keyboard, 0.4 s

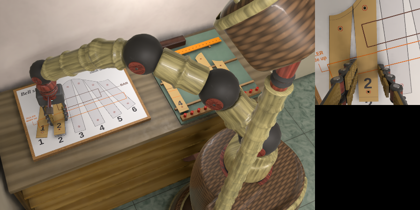R -357 1254 803, 0 100 0, 98 0 20, 42. Base. Camera 1291, 2 82 57, 100 -3 0

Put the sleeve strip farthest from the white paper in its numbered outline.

> r4 w1 z3
